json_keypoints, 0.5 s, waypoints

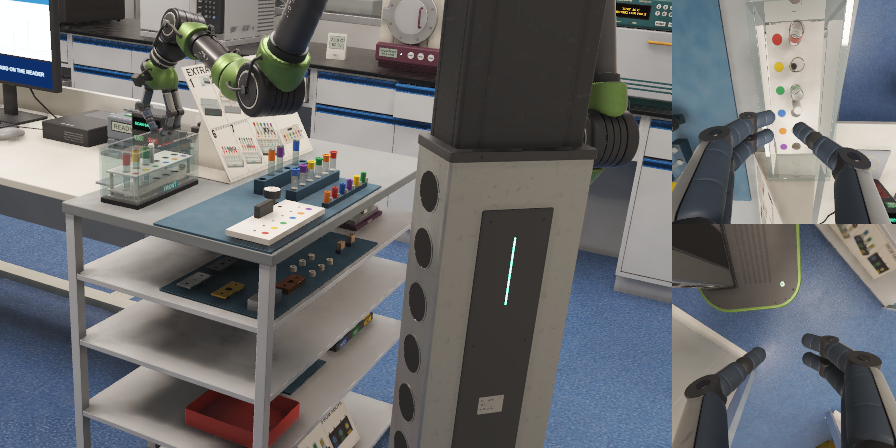R 151 -223 713, 0 0 -100, 100 0 0, 39, tips 0 -29 145, 12 28 147, -12 28 147. L 621 441 1015, -3 0 -100, 76 65 -3, 20, tips 0 19 146, 12 -18 147, -12 -18 147. Base. Camera -1176 649 1435, 89 -32 -33, -31 -95 7
{"right": {"points": [151.3, -222.4, 833.1, 121.5, -222.8, 713.2, 180.9, -222.8, 713.1], "thumb": [0.0, -28.9, 145.2], "index": [11.5, 27.6, 146.7], "middle": [-11.5, 27.6, 146.7]}, "left": {"points": [625.0, 441.2, 1134.8, 636.0, 453.4, 1014.3, 605.7, 427.8, 1015.4], "thumb": [0.0, 18.7, 145.5], "index": [11.5, -18.1, 146.8], "middle": [-11.5, -18.1, 146.7]}, "base": [0.0, 0.0, 0.000]}

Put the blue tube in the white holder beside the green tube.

{"right": {"points": [151.5, -223.0, 832.9, 121.6, -223.4, 712.9, 181.2, -223.3, 712.9], "thumb": [0.0, -28.7, 145.5]}, "left": {"points": [666.9, 235.6, 1135.1, 677.3, 250.6, 1014.8, 652.8, 219.1, 1015.4], "thumb": [0.0, 18.3, 145.4], "index": [11.5, -18.6, 146.7], "middle": [-11.5, -19.2, 146.6]}, "base": [0.1, 0.0, 0.000]}
